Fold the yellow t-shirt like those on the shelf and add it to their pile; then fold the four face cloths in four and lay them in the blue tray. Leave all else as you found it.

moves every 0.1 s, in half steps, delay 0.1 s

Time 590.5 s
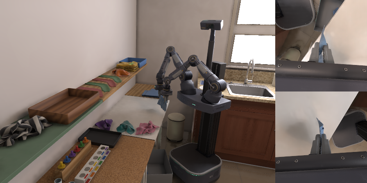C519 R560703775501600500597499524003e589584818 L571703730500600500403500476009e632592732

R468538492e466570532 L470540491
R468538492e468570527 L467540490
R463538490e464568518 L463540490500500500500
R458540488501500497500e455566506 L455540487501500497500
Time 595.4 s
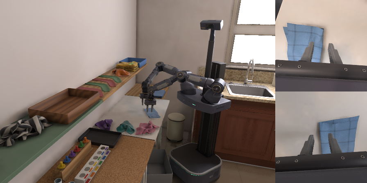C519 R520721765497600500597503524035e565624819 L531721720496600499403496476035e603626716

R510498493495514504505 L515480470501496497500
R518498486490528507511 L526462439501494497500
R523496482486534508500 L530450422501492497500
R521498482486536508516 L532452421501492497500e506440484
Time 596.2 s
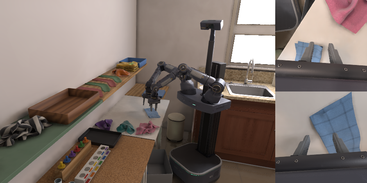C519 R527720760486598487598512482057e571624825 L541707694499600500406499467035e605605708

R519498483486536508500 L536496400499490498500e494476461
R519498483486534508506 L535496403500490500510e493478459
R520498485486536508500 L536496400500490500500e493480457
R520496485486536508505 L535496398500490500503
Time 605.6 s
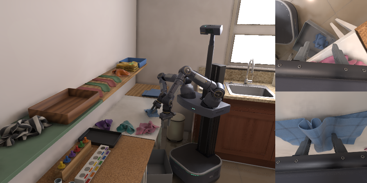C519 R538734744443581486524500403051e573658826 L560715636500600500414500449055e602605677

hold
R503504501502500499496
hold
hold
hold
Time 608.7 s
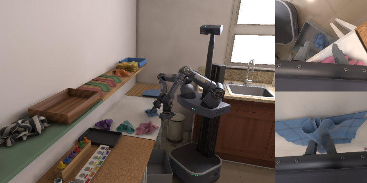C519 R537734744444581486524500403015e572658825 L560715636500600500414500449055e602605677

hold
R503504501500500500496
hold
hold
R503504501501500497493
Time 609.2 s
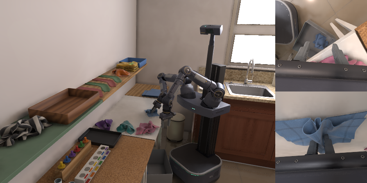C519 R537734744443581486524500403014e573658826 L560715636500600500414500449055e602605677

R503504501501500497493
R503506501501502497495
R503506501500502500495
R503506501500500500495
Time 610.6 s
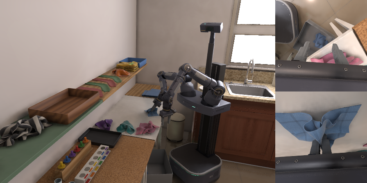C519 R538726745444582486524500403004e572650825 L560707636500600500414500449055e602597677

R502480499e499480498 L502482499e496480500
Re499496498 Le497496499
L502500499
hold
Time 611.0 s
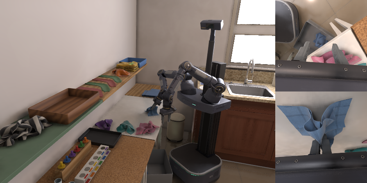C519 R538725744444582486524500403004e572648825 L560706636500600501414500449055e602595677

hold
hold
R501470502
R499442503
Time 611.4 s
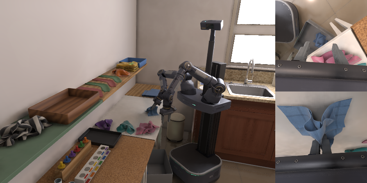C519 R537721745444582486524500403004e572647826 L560706636500600500414500449055e602595677

R500426504502500499500
R500428504e494428502
R500428504e501424502
R499428507500502500500e507422501
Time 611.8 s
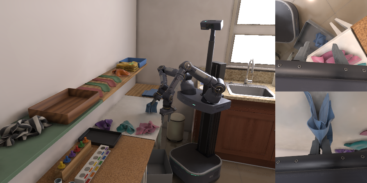C519 R537708746444582487524500403004e572632826 L560706636500600500414500449055e602595677

R499420524500506500500e528406510
R499410544500510500500
R500404556500512500500
R500406556500512500500
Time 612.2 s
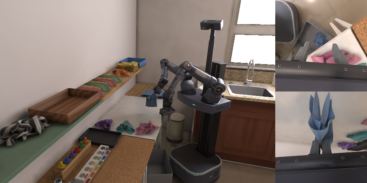C519 R536688755444582491517500401004e582611829 L560706636500600500414500449055e602595677

R498404555500512500500
R499404555500512500500
R500404556499512503500
R499406555499512503500
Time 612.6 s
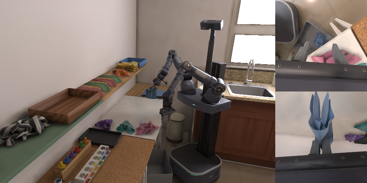C519 R536672765443582495510500401004e605587827 L560706636500600501414500449055e602595677

R498404557500512500500e605466496
R498406555500512500500e586504513
R498404557500512500500e573524523
R498404557500514500500e560526522
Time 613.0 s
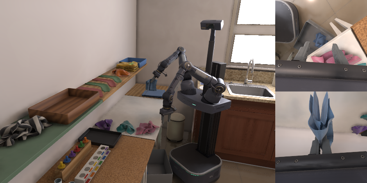C519 R535650777443582500501500400004e624584828 L560706636500600500414500449055e602595677

R496402556500514500500e541522515
R493402555501514502500e527514508
R490402552501512502500e519504503
R489404550500512500500e509494496
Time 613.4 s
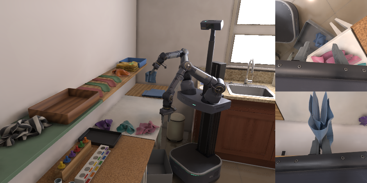C519 R533630788443582505492500400004e631587830 L560706636500600500414500449055e602595677

R488402553500514500500e503490492
R490404552500514500500e498488490
R492404551501512502500e495484489
R490402552501512502500e491478484
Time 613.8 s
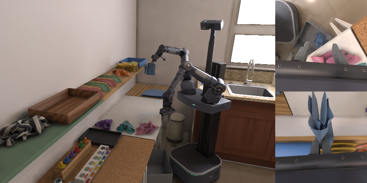C519 R531611799444582510483500401004e631585828 L560705636500600500414500449055e602595677

R490402552500514500500e487472479
R490404552500514500500e482470477
R490402552501512502500e480466474
R492408547501512502500e477468473
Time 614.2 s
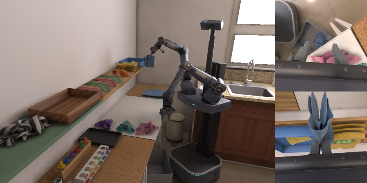C519 R528591810445582514475500403004e628579824 L560706636500600500414500449055e602595677

R497442529
R500476511
hold
hold
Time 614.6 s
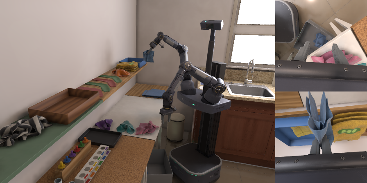C519 R527586812445582516472500404004e626576822 L560706636500600500414500449055e602595677

hold
hold
hold
hold
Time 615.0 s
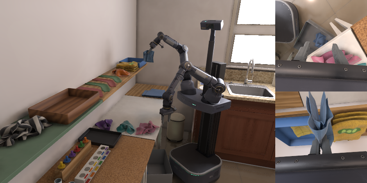C519 R527586812445582516472500404004e626576822 L560706636500600500414500449055e602595677

hold
hold
hold
hold
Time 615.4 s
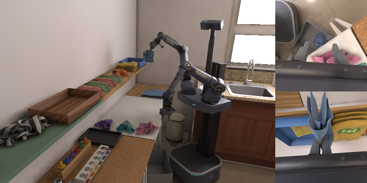C519 R527586812445582516472500404004e626576822 L560706636500600500414500449055e602595677

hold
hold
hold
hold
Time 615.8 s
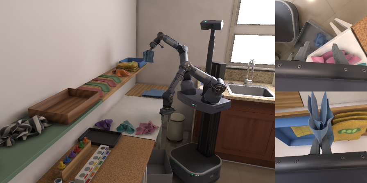C519 R527586812445582516472500404004e626576822 L560706636500600500414500449055e602595677

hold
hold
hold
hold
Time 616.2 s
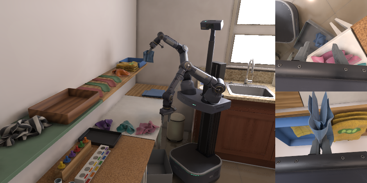C519 R527586812445582516472500404004e626576822 L560706636500600500414500449055e602595677

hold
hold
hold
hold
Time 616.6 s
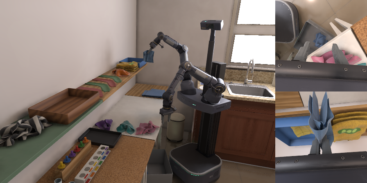C519 R527586812445582516472500404004e626576822 L560706636500600500414500449055e602595677

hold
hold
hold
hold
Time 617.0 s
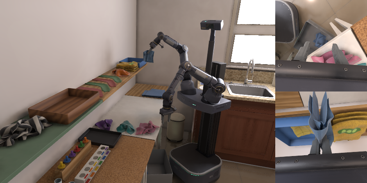C519 R527586812445582516472500404004e626576822 L560706636500600500414500449055e602595677

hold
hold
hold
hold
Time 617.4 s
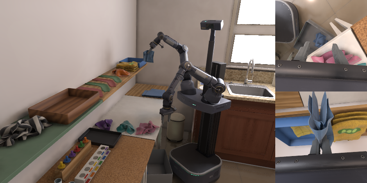C519 R527586812445582516472500404004e626576822 L560706636500600500414500449055e602595677

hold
R472494512
R440492523
R421490529
R419490528e432478468
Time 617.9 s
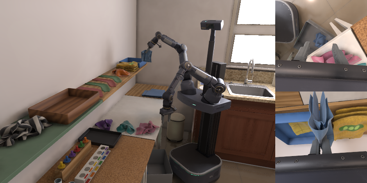C519 R515585817445582516472500404004e619573817 L560706636500600500414500449055e602595677

R423488529e427488472
R424490530e421498477
R425504528e418512487
R422520522e419528498
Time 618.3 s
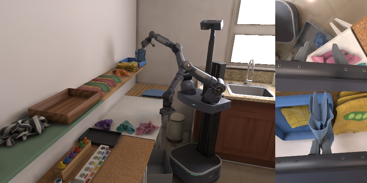C519 R501585823445582516472500404004e603572813 L560706636500600500414500449055e602595677

R422532520
R427532518
R456520510
hold
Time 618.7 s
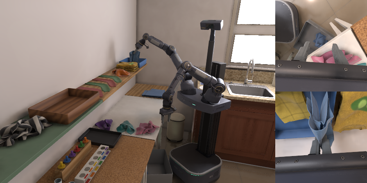C519 R486591826445582516472500404004e589579813 L560706636500600500414500449055e602595677

hold
R504496500
hold
hold
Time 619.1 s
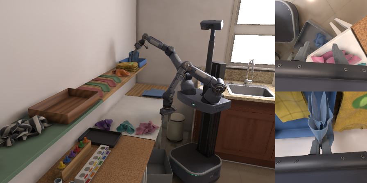C519 R487591826445582516472500404004e589579813 L560706636500600500414500449055e602595677

hold
R508514508496500502500
R510530518493500503500
R514540527490502502500
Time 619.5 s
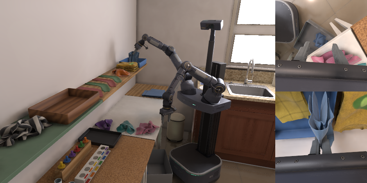C519 R487595829444582513472497404004e591580815 L560706636500600500414500449055e602595677

R511538526490500502500
R513536529488500503500
R515534535486500504500
R517534540486500504500
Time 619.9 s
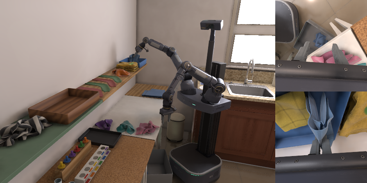C519 R489603836443582507472488405004e595584821 L560706636500600500414500449055e602595677

R515534541487500505500
R514530538487500505500
R516528537484500504500
R515526535484500504500
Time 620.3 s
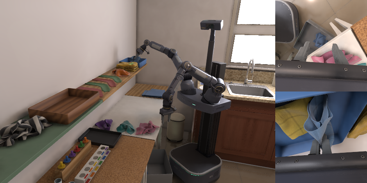C519 R491609843440580499473479406004e598589827 L560706636500600500414500449055e602595677

R513526536486500504500
R512524534488500503500
R513520529490500502500
R514518527491500504500
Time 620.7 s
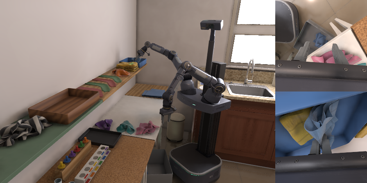C519 R494615850438578492473469409004e600595831 L560706636500600500414500449055e602595676

R513516525491500504500
R510510518
R505502507
hold
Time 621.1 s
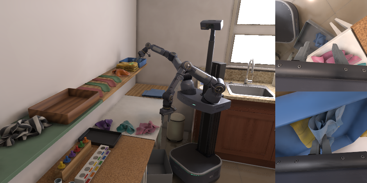C519 R495617853437577489474466410004e600598832 L560706636500600500414500449055e602595676

hold
R504498498500500500504
hold
R504498498500500500509
hold
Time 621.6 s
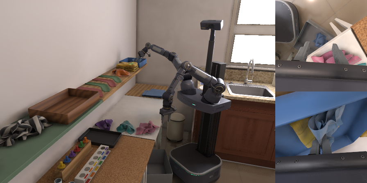C519 R495617853437577489474466410008e600598832 L560706636500600500414500449055e602595676

hold
hold
R503498501500500500507
hold
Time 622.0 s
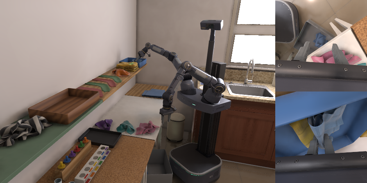C519 R495617853438577489474466410020e600598832 L560706636500600500414500449055e602595676

R504496500500500500503
R512490502
R518482506501500502503
R521478508
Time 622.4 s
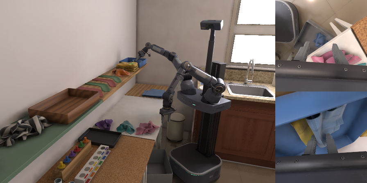C519 R496615854437577489474466410026e601597832 L560706636500600500414500449055e602595676

R521476508500500500503
R521472513502500499500
R522466521506500498503
R524464525508500499500
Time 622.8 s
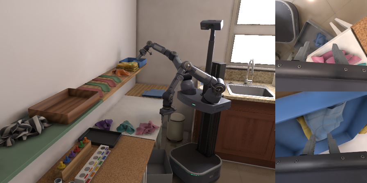C519 R500610857438578490474468409032e602595831 L560706636500600500414500449055e602595676

R524462520508498499504
R524460501512488497500
R524456479517476493505
R523456468521470493500
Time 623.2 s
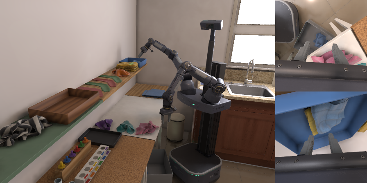C519 R504602858441580492481476405041e600591828 L560706636500600500414500449055e602595676

R523458466521470493504
R523458468521470493500
R523456468520468491505
R523458468520468491500
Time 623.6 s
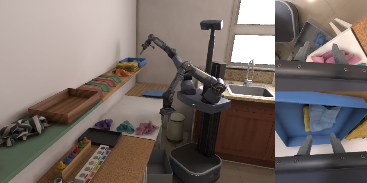C519 R508594852447584492501491400050e598586824 L560706636500600500414500449055e602595677

R522460469519470494500
R516474480513482495500
hold
R504498498
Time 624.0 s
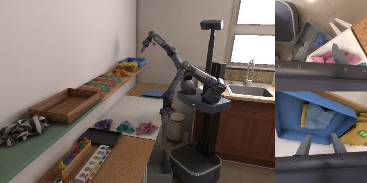C519 R510589847451587493515500401050e595583820 L560706636500600500414500449055e602595677

hold
hold
hold
R521498467500490504500
R539496433498480505503
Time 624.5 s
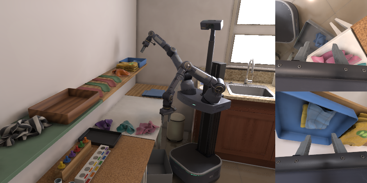C519 R511589846451587491517500401050e598582821 L560706636500600500414500449055e602595677

R555494416498476505500
R552494413498476505500e575498518
R550496413499474507500
R546496419496474506500
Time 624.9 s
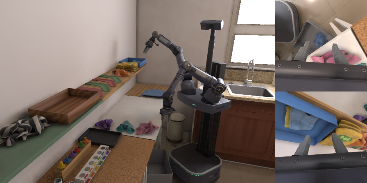C519 R522588826449584481536501407053e615581825 L560706636500600500414500449055e602595676

R533496449497484503500e542484491
R515496478e530460468
Re521448452
R504498498e512450447
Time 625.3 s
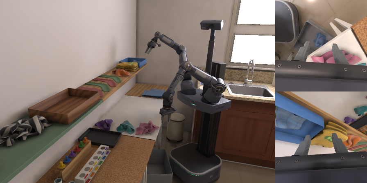C519 R524588822450584478540500408053e622574820 L560706636500600500414500449055e602595676

Re509452444
Re502454443
Re496456441
R514498481499494503500e509468455
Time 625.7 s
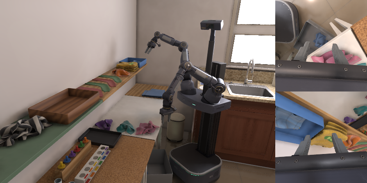C519 R524588822450584478540500408053e623565808 L560706636500600500414500449055e602595677

R531496450498486505500e537488484
R538510425501478502500
R530534418506474498500
R518556416508472492500
